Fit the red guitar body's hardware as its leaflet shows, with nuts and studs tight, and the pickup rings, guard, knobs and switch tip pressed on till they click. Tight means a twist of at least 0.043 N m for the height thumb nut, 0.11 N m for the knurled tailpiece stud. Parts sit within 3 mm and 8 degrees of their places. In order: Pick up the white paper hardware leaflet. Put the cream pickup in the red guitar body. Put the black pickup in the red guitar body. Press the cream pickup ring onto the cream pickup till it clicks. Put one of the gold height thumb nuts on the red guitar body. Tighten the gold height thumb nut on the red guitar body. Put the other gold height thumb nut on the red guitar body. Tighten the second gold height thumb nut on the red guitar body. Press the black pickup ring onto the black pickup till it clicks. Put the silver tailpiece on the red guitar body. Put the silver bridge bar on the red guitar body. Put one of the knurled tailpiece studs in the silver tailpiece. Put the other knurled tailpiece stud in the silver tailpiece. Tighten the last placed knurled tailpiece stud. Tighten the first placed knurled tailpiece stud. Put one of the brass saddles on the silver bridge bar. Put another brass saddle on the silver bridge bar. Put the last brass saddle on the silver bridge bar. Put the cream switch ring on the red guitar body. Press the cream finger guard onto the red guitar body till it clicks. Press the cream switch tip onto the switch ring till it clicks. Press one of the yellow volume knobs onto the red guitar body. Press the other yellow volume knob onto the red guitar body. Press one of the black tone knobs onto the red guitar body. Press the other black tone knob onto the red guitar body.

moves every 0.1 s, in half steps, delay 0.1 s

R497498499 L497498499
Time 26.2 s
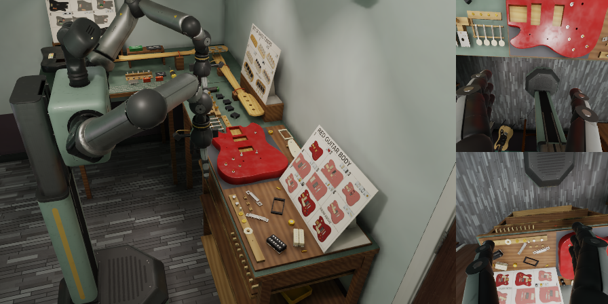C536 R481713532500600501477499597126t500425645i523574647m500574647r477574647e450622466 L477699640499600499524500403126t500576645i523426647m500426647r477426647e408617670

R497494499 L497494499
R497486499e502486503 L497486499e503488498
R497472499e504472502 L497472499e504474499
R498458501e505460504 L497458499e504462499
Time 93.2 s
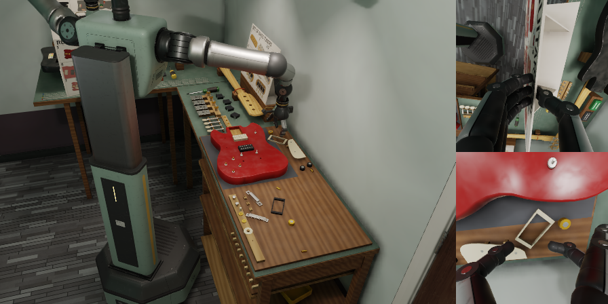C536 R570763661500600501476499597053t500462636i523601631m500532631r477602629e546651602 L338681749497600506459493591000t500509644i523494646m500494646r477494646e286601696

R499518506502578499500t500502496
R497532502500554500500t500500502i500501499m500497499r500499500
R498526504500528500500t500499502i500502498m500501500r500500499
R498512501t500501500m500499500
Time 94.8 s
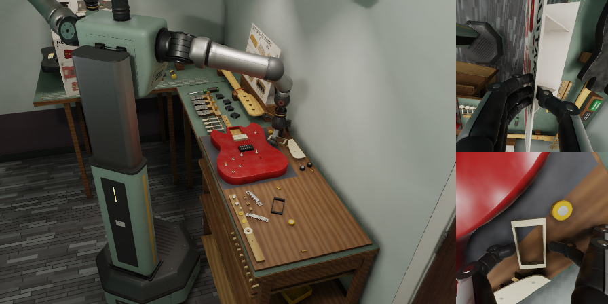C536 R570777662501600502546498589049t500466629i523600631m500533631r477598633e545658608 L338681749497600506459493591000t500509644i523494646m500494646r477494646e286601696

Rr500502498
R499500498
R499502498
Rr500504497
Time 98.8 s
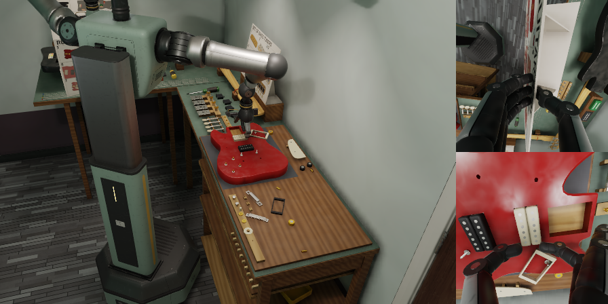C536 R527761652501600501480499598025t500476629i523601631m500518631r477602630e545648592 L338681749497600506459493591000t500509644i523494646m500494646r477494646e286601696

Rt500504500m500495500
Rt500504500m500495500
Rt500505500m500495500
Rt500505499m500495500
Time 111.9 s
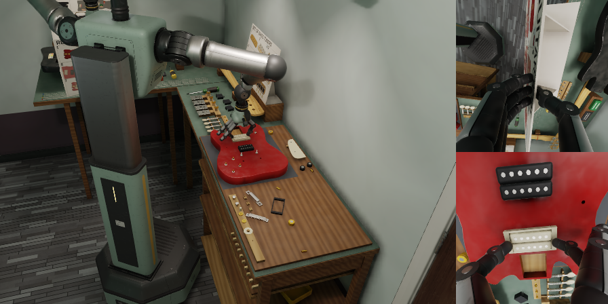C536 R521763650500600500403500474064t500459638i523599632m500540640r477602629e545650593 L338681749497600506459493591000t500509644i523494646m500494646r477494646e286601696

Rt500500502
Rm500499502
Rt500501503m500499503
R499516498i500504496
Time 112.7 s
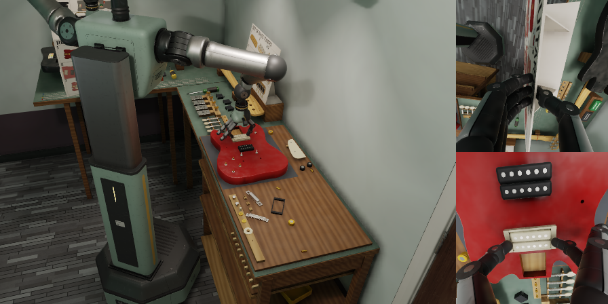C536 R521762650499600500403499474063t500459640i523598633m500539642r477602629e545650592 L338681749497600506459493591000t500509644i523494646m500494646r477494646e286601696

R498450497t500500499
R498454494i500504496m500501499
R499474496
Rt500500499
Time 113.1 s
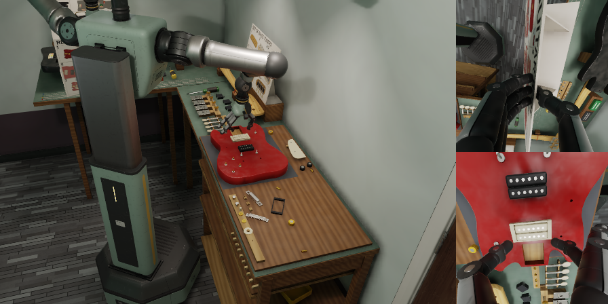C536 R521752650499600500403499474062t500459640i523598633m500539641r477602629e545645589 L338681749497600506459493591000t500509644i523494646m500494646r477494646e286601696

R500500500i500506494
hold
Ri500504496 B498499500
Ri500504496 B491494500
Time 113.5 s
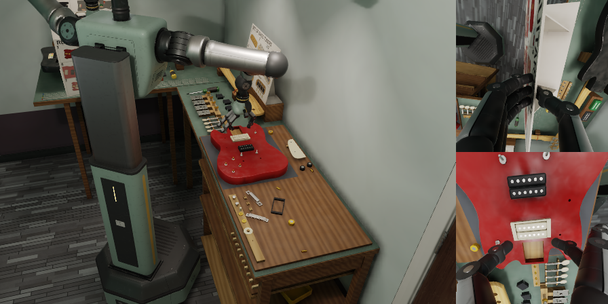C536 R521751650498600500403498474063t500459639i523599633m500539641r477602629e545645589 L338681749497600506459493591000t500509644i523494646m500494646r477494646e286601696

B479486500
Ri500504496 B468478500
B459471499
B453468499
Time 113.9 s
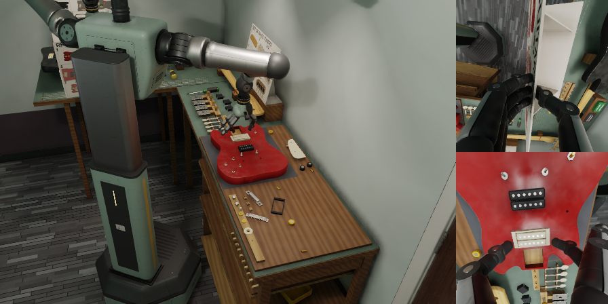C536 R523751642499600499403499474063t500459639i523598633m500539641r477602629e547645579 L339682741498600506459494591000t500509644i523494646m500494646r477494646e288601686

Lt500480489i500515492 B450466499
Ri500504496 B451466499
B457471499
B465476500
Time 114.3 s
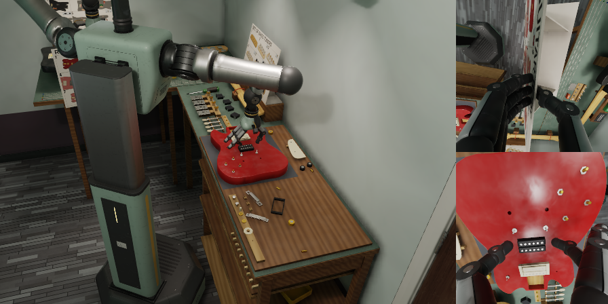C536 R530751615498600500403498475063t500459639i523598633m500539641r477602629e553645554 L347680714497600507459493591000t500509644i523494646m500494646r477494646e295601662

Ri500506494 B475483500
B488492500
Ri500504496
Ri500504496
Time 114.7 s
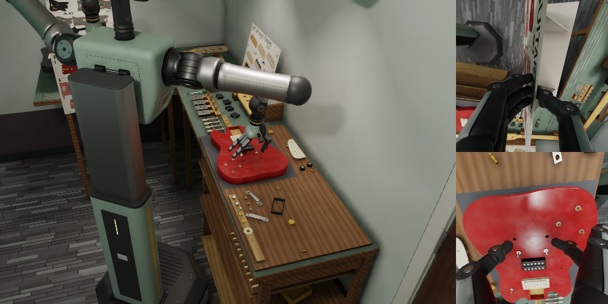C536 R534751601498600501403498475063t500459639i523599632m500539641r477602629e557645541 L351680701497600507459493591000t500509644i523494646m500494646r477494646e299601649

hold
Ri500504496
hold
hold
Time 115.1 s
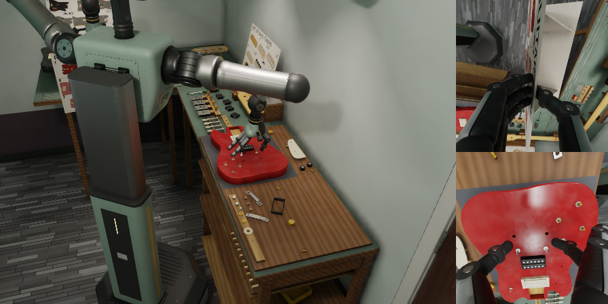C536 R533751604498600500403498474063t500459639i523598633m500539641r477602629e557645542 L350681704497600506459494591000t500509644i523494646m500494646r477494646e299601649

hold
Ri500504496
hold
hold
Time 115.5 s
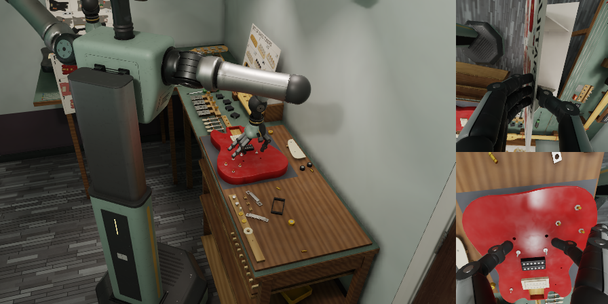C536 R533751602498600500403498475063t500459639i523598633m500539641r477602629e557645541 L351681702497600506459493591000t500509644i523494646m500494646r477494646e299601649

R496494479t500503495m500496495
R488490448t500507490m500493490
R481498419t500510491m500491491
R475512399t500509494m500491495
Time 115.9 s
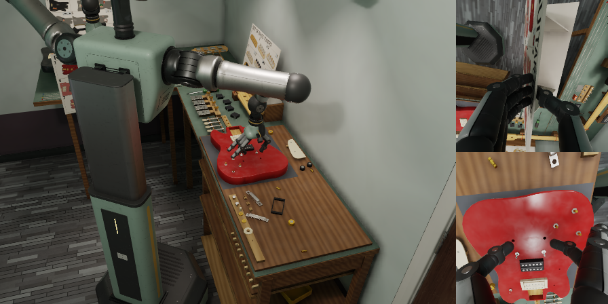C536 R532751598498600500403498475055t500463635i523598633m500535636r477602629e556642538 L351681703497600506459493591000t500509644i523494646m500494646r477494646e299601649

R474524390m500490498
R473528389i500505496m500489499
R473528389t500503501m500495500
R472528387t500503501m500495500e475456461
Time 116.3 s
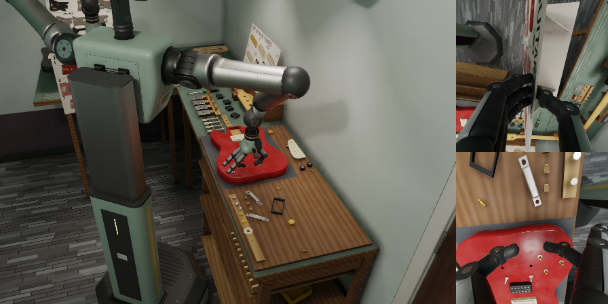C536 R527755575499600500403499475034t500472628i523598633m500523631r477602629e551631526 L350681702497600506459493591000t500509644i523494646m500494646r477494646e299601649

R474526388t500505501
R474528388t500506501
R473528389t500505500
R475528392502500499500t500504500
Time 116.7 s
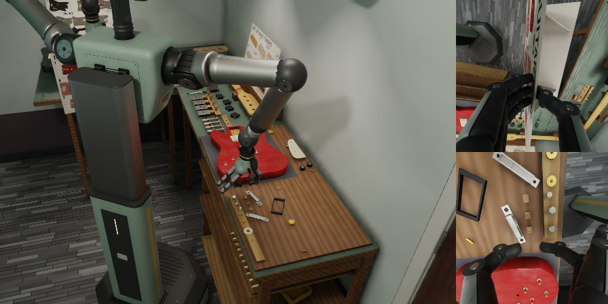C536 R522761551499600500403499474025t500476629i523602630m500519631r477602629e547623520 L350681702497600506459493591000t500509644i523494646m500494646r477494646e299601649

R479530406t500500499i500500499m500497499
R485532429t500501499i500497502m500495498r500497503
R491524461t500499500i500501499m500499500r500500499
R495512482t500502500m500502501r500501499
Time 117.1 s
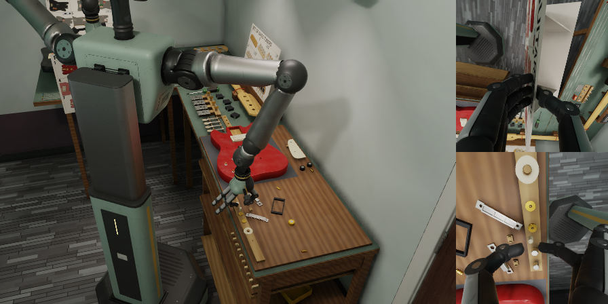C536 R517768531500600500403500474020t500479629i523599633m500516630r477602630e548625521 L350681702497600506459493591000t500509644i523494646m500494646r477494646e299601649

Ri500507494
Ri500504496
Ri500503497
R501502497i500501499
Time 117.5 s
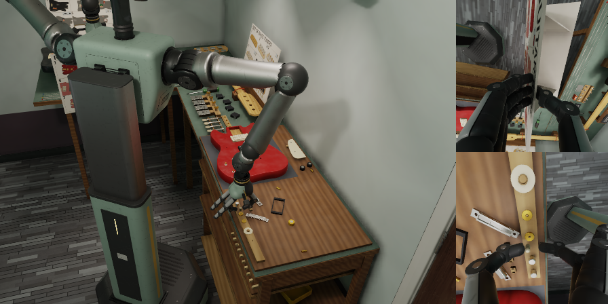C536 R517769529500600500404500474020t500480629i523601631m500517631r477603629e549627522 L351681702497600506459493591000t500509644i523494646m500494646r477494646e299601649

R506504494
R506508494
R502510496
R501512497e509516513
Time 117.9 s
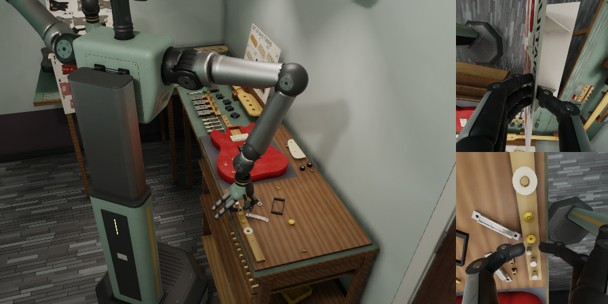C536 R518770528500600500404500474020t500480629i523603629m500518631r477603629e549628522 L351681702497600506459493591000t500509644i523494646m500494646r477494646e299601649

R501514497e510518515
R499516498e508520512
R497514499
R498506497
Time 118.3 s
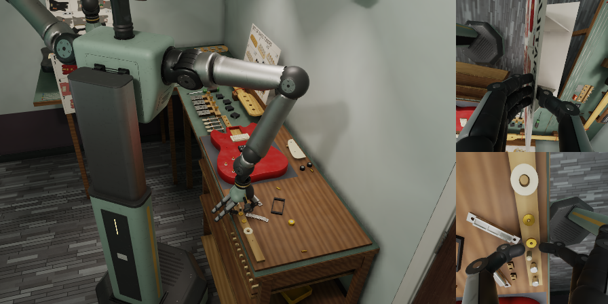C536 R518773528500600500404500474020t500480629i523603629m500518631r477603629e551632524 L351681702497600506459493591000t500509644i523494646m500494646r477494646e299601649

hold
hold
hold
Rt500504500m500496500
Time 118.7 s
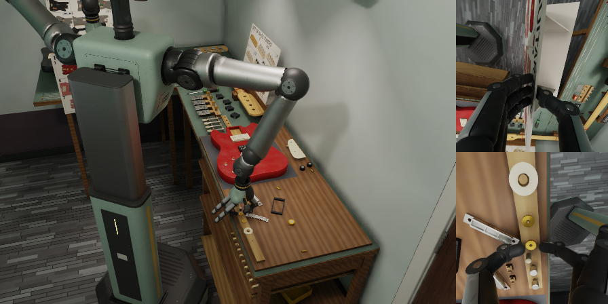C536 R518774528500600500404500474020t500480629i523603629m500518631r477603629e551633525 L351681702497600506459493591000t500509644i523494646m500494646r477494646e299601649

Rt500505500m500495500
Rm500495500
R499500498t500504500m500495500
Rt500499500m500499500
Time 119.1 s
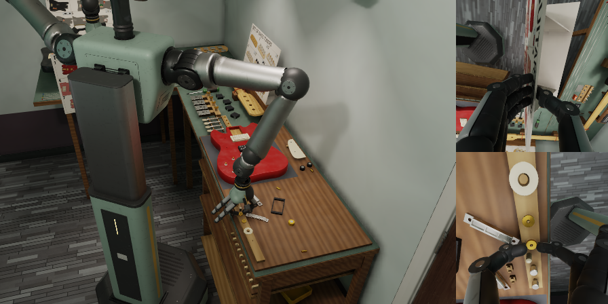C536 R518774528500600500404500474013t500484629i523603629m500514631r477603629e551633525 L351681702497600506459493591000t500509644i523494646m500494646r477494646e299601649

Rt500501499i500498502m500496498r500498502
Rt500502498i500494505m500495497r500494505
Ri500494505r500494505
Rt500503498i500494505m500494497r500494505
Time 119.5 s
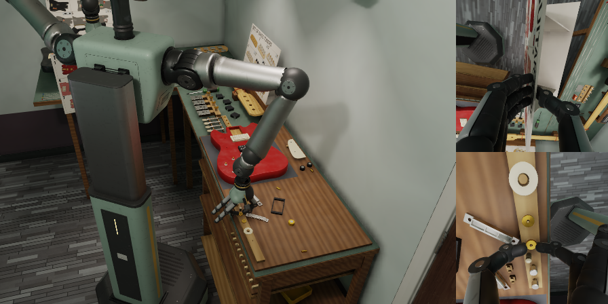C536 R518774528500600500404500474012t500484629i523601631m500513631r477601631e551633525 L351681702497600506459493591000t500509644i523494646m500494646r477494646e299601649

Ri500494505r500494505
Ri500494505r500494505
R499498498
R499494498
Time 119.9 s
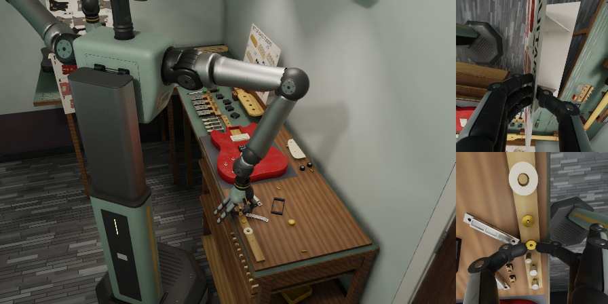C536 R518774528500600500404500474012t500483629i523593637m500513631r477594637e551633525 L351681702497600506459493591000t500509644i523494646m500494646r477494646e299601649

R501490497
R499482498
R499476498
R508462523
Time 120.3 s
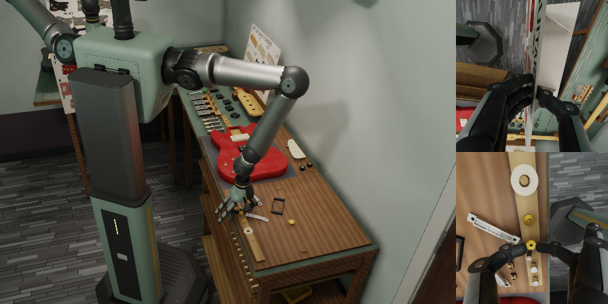C536 R518772528500600500404500474012t500483629i523591639m500513631r477591639e550630524 L351681702497600506459493591000t500509644i523494646m500494646r477494646e299601649

R523446561500498500500
R533436591499496498500
R538436602499496498500
R535452608500496500500
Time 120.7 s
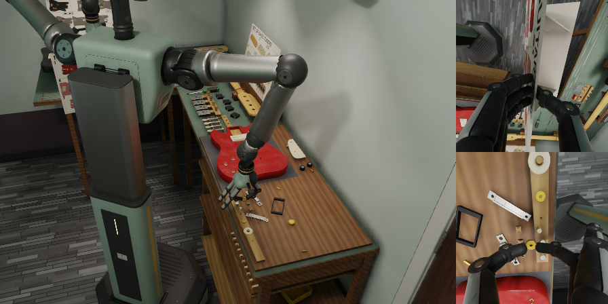C536 R522762540500600500404500473012t500483629i523591639m500513631r477591639e547619521 L351681702497600506459493591000t500509644i523494646m500494646r477494646e299601649

R529470615500496500500
R527484621500496500500
R522494622500496500500
R522500624500496500500
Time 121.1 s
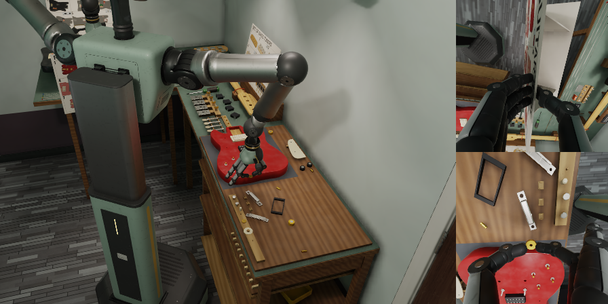C536 R529754565500600500405500470012t500483629i523591639m500513631r477591639e548621524 L350681702497600506459493591000t500509644i523494646m500494646r477494646e299601649

R521500627499496498500
R522500624499496498500
R521500627499496498500
R519500624500496500500
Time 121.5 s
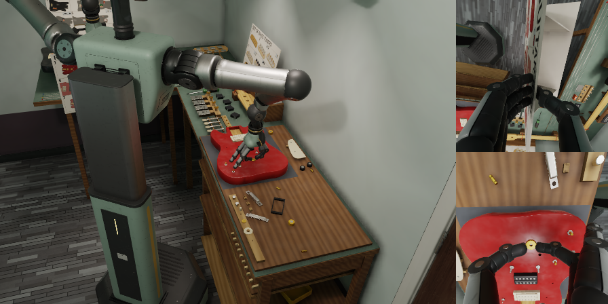C536 R533754593500600500405500467012t500483629i523591639m500513631r477591639e555640536 L351681702497600506459493591000t500509644i523494646m500494646r477494646e299601649

R518502627500496500500e509578597
R515516600499496498500e504556586
R509536566e497546564
R503538527
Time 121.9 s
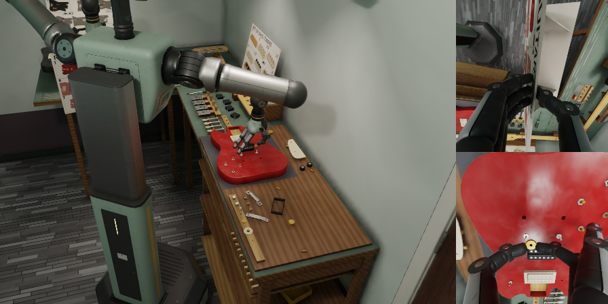C536 R537756619500600500406500465012t500483629i523591639m500513631r477591639e557657555 L351681702497600506459493591000t500509644i523494646m500494646r477494646e299601649

R500518507
hold
hold
hold
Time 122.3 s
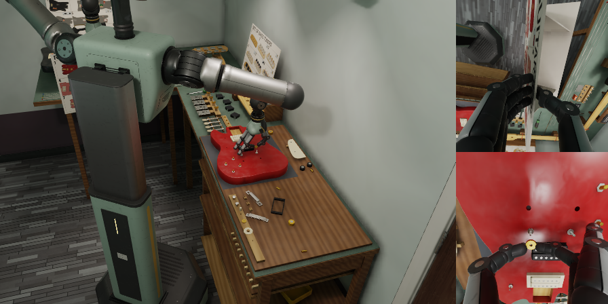C536 R538761623500600499407500464012t500483629i523591639m500513631r477591639e556661559 L351681702497600506459493591000t500509644i523494646m500494646r477494646e298601649

hold
R501500497
R503502493503500501500
R502502489504500502500
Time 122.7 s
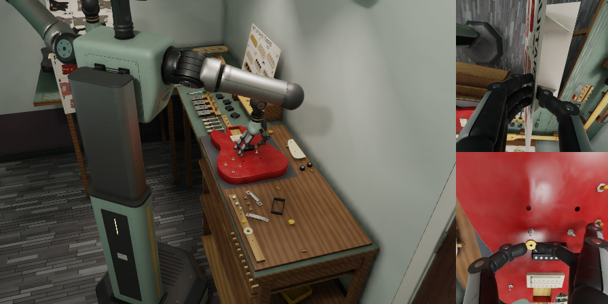C536 R538761623500600499407500464012t500483629i523591639m500513631r477591639e556661559 L351681702497600506459493591000t500509644i523494646m500494646r477494646e299601649

R503502486507500503500
R503500486
R503502491504500502500
R502506496
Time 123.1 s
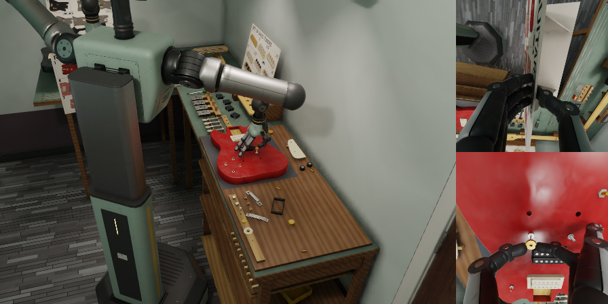C536 R539761621499600503407500464012t500483629i523591639m500513631r477591639e557658555 L351681702497600506459493591000t500509644i523494646m500494646r477494646e298601649

R501508497
R497508499
R499510498
R501512497
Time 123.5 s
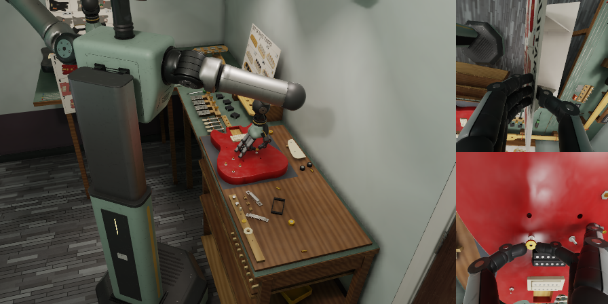C536 R539763621498600504407500464012t500483629i523591639m500513630r477591639e557658554 L351681702497600506459493591000t500509644i523494646m500494646r477494646e299601649

R501508497
hold
hold
R499498498
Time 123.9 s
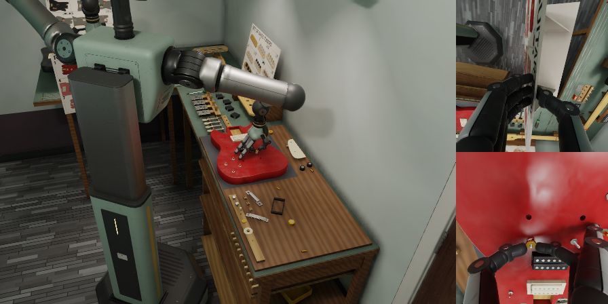C536 R539765621498600504407500464012t500483629i523591639m500513630r477591639e556659554 L351681702497600506459493591000t500509644i523494646m500494646r477494646e299601649

Rm500496498
Rt500501499m500498499
Rt500499500m500501500
hold
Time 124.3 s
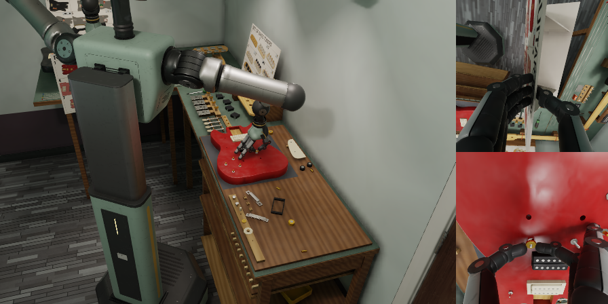C536 R539765621498600504407500464012t500483629i523591639m500513630r477591639e556659554 L351681702497600506459493591000t500509644i523494646m500494646r477494646e299601649

Rt500499500
Rt500498500i500505496m500503500r500505496
Rt500499500i500507495m500503500r500506495
Ri500507494r500509493
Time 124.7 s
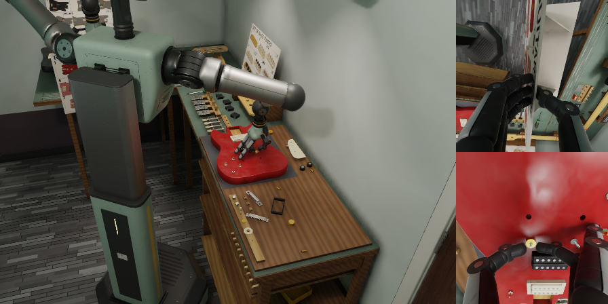C536 R539765621498600504407500464014t500482629i523592638m500514630r477592638e556659554 L351681702497600506459493591000t500509644i523494646m500494646r477494646e299601649

R501500497i500507494r500508494
R505504485495500503500m500501500
R510510472488500508500i500504497r500502498
R516510487489500509500r500502498
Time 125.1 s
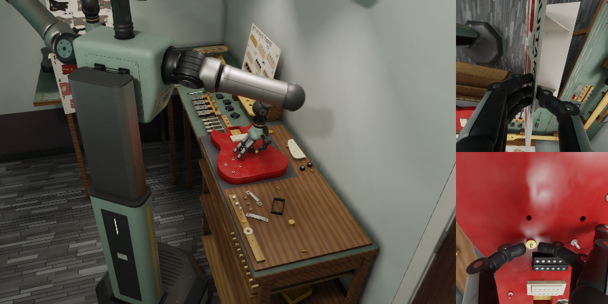C536 R539765620497600502407498464017t500482629i523600631m500516630r477601631e556659554 L350681702497600506459493591000t500509644i523494646m500494646r477494646e299601649

R516506513i500501499r500503497
R504500528
R488498532
R476496523m500495499
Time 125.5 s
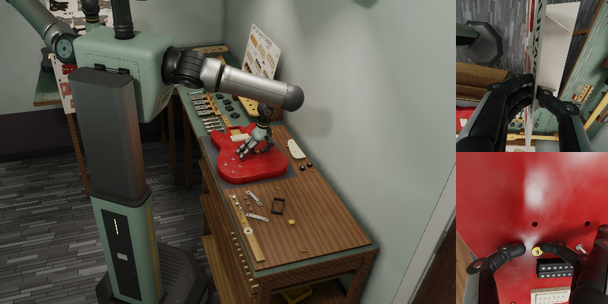C536 R541767620493600497407492464022t500481629i523602630m500521632r477600631e556662558 L351681702497600506459493591000t500509644i523494646m500494646r477494646e299601649

R469496501m500494498
R477496479m500497499r500504497
R492496462m500500499
R511500462m500501500r500502498
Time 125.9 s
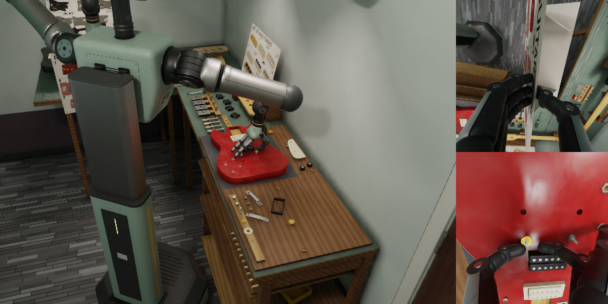C536 R537766622494600498407493464018t500481629i523602629m500516630r477601631e556663559 L351681703497600506459493591000t500509644i523494646m500494646r477494646e299601649

R522504469
R524506494t500504499
R522502519
R505500530t500501500
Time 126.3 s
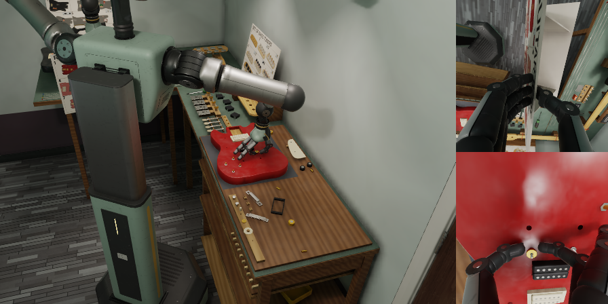C536 R541767617494600498407493465019t500481629i523602629m500517630r477603629e556660555 L351681702497600506459493591000t500509644i523494646m500494646r477494646e298601649

R488498532
R476496523m500496499
R471496500m500495498
R476496478m500498499
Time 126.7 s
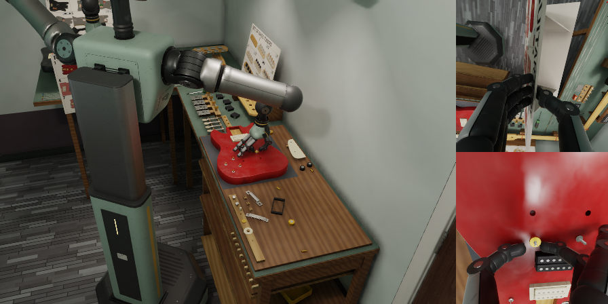C536 R539767623493600497407493464019t500482629i523602629m500518631r477603629e556663560 L351681703497600506459493591000t500509644i523494646m500494646r477494646e299601649

R492496462
R511500462
R521506467
R523506492t500504499
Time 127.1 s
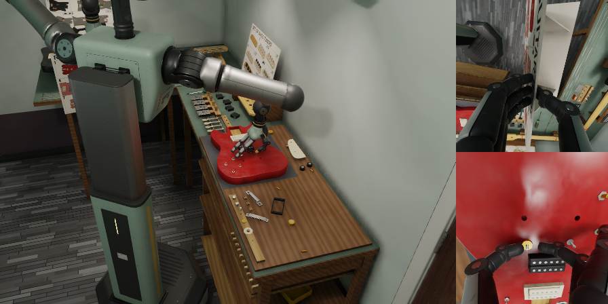C536 R538766619494600498407494464021t500478630i523602629m500517630r477603629e556661556 L350681703497600506459493591000t500509644i523494646m500494646r477494646e298601649

R524500518
R506498532t500501500
R489500534
R476498523m500497500
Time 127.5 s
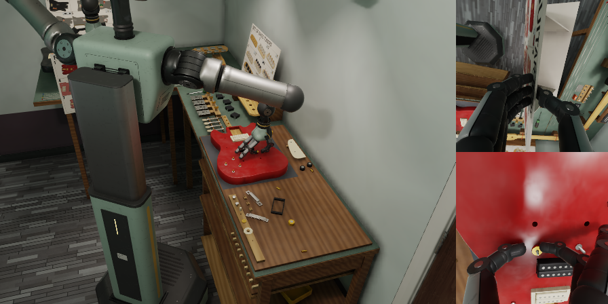C536 R541767620493600497407492464021t500482629i523602629m500520631r477603629e556662557 L351681702497600506459493591000t500509644i523494646m500494646r477494646e299601649

R471498500m500496500
R477498476
R492496462m500499500
R509498463
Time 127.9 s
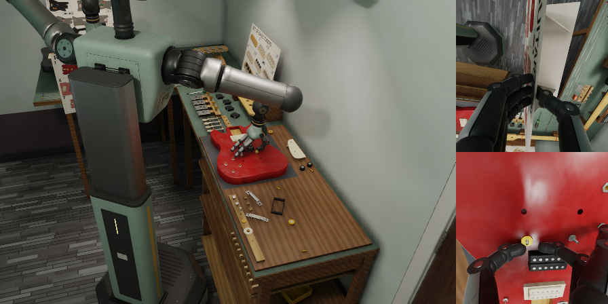C536 R537767622494600498407493464018t500481629i523602629m500517631r477603629e556663559 L351681703497600506459493591000t500509644i523494646m500494646r477494646e298601649

R521504467
R523506492t500504499
R522502519t500502499
R506500532
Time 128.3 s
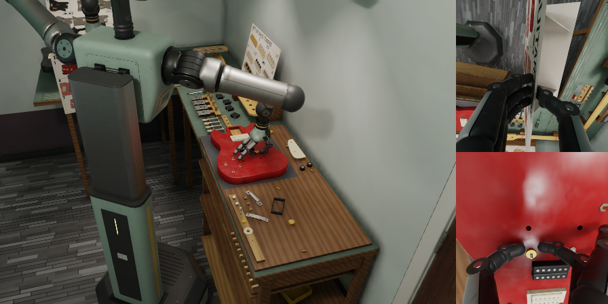C536 R541767617493600498407493465018t500481629i523602629m500516631r477603629e556661555 L351681702497600506459493591000t500509644i523494646m500494646r477494646e298601649

R489498534
R476496523
R471496500m500495498
R477498476t500499500m500498499
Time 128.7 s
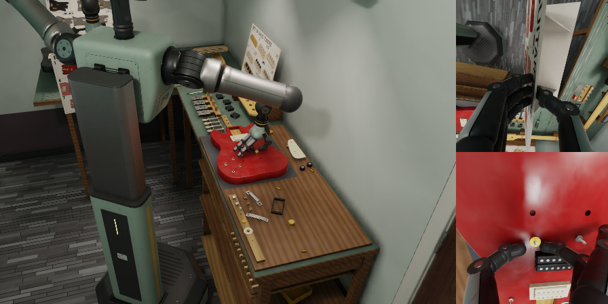C536 R539767623493600497407493464019t500482629i523602629m500518631r477603629e556664560 L350681702497600506459493591000t500509644i523494646m500494646r477494646e299601649

R492498462
R509500463m500501500
R521504467t500503499
R526504492t500504499
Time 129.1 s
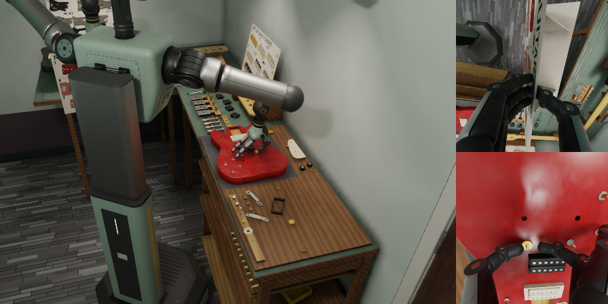C536 R538766619494600498407494464021t500478629i523602629m500516630r477603629e556661556 L350681703497600506459493591000t500509644i523494646m500494646r477494646e298601649

R524502518 Lm500515492
R505500533t500501500
R488498532m500499500
R476496523
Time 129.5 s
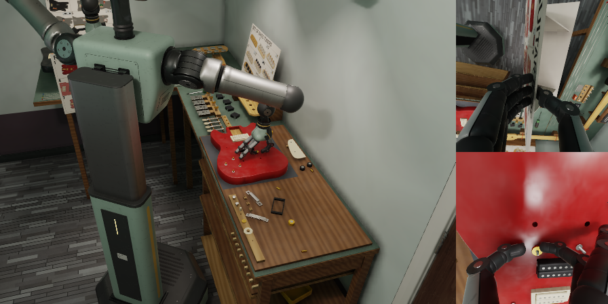C536 R541767620493600497407492464022t500481629i523602629m500521631r477603629e556662557 L351681702497600506459493591000t500509644i523494646m500494646r477494646e299601649

R470498498m500495499
R477498476
R492496462m500499500
R511498462
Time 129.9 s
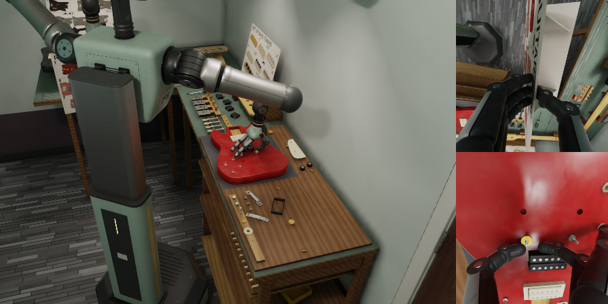C536 R537767622494600498407493464018t500481629i523602629m500516631r477603629e556663558 L351681703497600506459493591000t500509644i523494646m500494646r477494646e298601649

R521504467m500501500
R524504494t500504499
R525502520e501504523
R506500532t500501500
